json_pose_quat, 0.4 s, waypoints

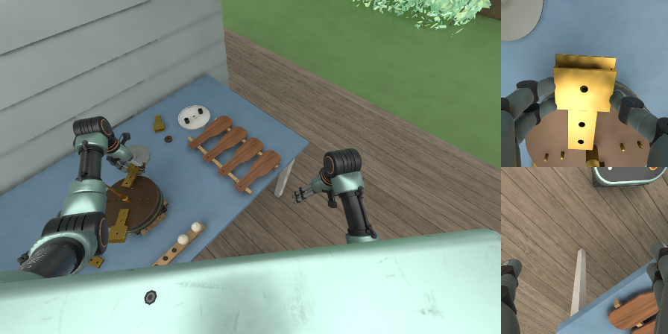R 358 -270 179, 0 0 -100, 0 100 0, 126, tips 0 -75 146, 12 74 147, -12 74 147. L 553 414 168, 0 0 -100, -31 -95 0, 52, tips 0 34 145, 12 -35 146, -12 -35 146. Base. Camera 120 -6 850, 50 -5 -87, -10 -99 0
{"right": {"position": [0.358, -0.270, 0.179], "rotation": [0.001, 0.000, -1.000, 0.000], "gripper": 0.126, "thumb": [0.000, -0.075, 0.146], "index": [0.012, 0.074, 0.147], "middle": [-0.012, 0.074, 0.147]}, "left": {"position": [0.553, 0.414, 0.168], "rotation": [0.000, 0.987, -0.159, 0.002], "gripper": 0.052, "thumb": [0.000, 0.034, 0.145], "index": [0.012, -0.035, 0.146], "middle": [-0.012, -0.035, 0.146]}, "base": [0.000, 0.000, 0.000]}

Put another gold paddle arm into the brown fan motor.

{"right": {"rotation": [0.000, 0.000, -1.000, 0.000]}, "left": {"position": [0.548, 0.426, 0.166], "rotation": [0.000, 0.999, -0.041, 0.002], "gripper": 0.037, "thumb": [0.000, 0.007, 0.137], "index": [0.012, -0.012, 0.141], "middle": [-0.012, -0.013, 0.141]}, "base": [-0.001, 0.000, 0.001]}
